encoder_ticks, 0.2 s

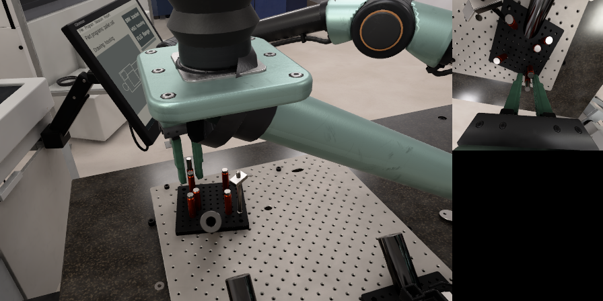R joints -46 70 37 73 39, 407 421 43, 0 0 -100, -13 99 0, 21. Camera -159 494 454, 82 -21 -54, -28 -96 -5
1525,2846,2466,2884,2487,21

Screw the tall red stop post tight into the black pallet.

1525,2846,2465,2885,2487,0
